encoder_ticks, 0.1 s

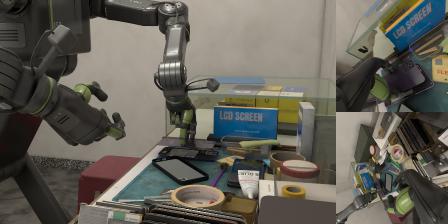R joints -9 72 2 88 134 -68 51, 405 -363 222, 0 100 0, 58 0 -82, 13, tips 18 27 107, 18 67 108, 6 44 74, -10 40 66, -21 39 60. L joints 81 -1 -118 75 -98 97 -8, 433 53 50, 0 0 -100, 4 -100 0, 53, tips 12 -15 124, 24 -82 126, 6 -86 125, -10 -43 56, -22 -42 51. Torso joints 451. Base. Camera 694 -947 349, -29 93 -21, 95 30 -1
1940,2866,2072,3045,3568,1273,2632,13,18,27,107,18,67,108,6,44,74,-10,40,66,-21,39,60,2969,2037,703,2901,938,3156,1960,53,12,-15,124,24,-82,126,6,-86,125,-10,-43,56,-22,-42,51,451,0,0,2048

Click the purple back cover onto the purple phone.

1940,2866,2072,3045,3568,1273,2632,13,18,26,107,18,67,108,6,44,73,-10,40,65,-21,40,60,2969,2037,703,2901,938,3156,1960,38,16,-32,121,23,-71,125,6,-81,124,-10,-43,56,-22,-42,51,451,0,0,2048
